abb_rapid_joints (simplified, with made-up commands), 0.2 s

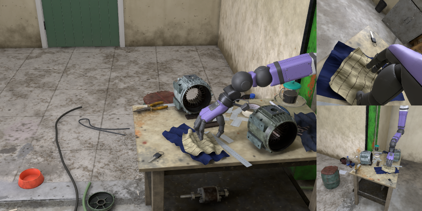R joints -33 -21 100 -14 -42 -5, 228 229 626, 0 0 -100, 64 77 0, 53, tips 15 14 122, 21 82 123, 4 81 123, -12 83 120, -28 83 106. Torso joints 249. Base. Camera -351 1284 1395, 54 -69 -48, -79 -62 0
MoveAbsJ [-33.4,-21.2,99.9,-13.5,-42.1,-4.5], v10, fine, tool0;
g_MoveTo 53.1;
Set_thumb [15.2,13.5,121.9];
Set_index [21.2,81.7,123.1];
Set_middle [4.1,81.5,122.9];
Set_ring [-12.4,83.1,119.8];
Set_little [-28.0,83.3,105.9];
Set_torso [249.1];
Set_base [0.0,0.0,0.0];

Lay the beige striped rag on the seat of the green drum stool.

MoveAbsJ [-33.9,-20.2,95.0,-12.4,-38.3,-5.6], v150, fine, tool0;
g_MoveTo 46.9;
Set_thumb [15.7,20.9,120.9];
Set_index [21.2,78.3,123.1];
Set_middle [4.1,79.6,122.4];
Set_ring [-12.4,81.4,119.8];
Set_little [-28.0,81.9,106.3];
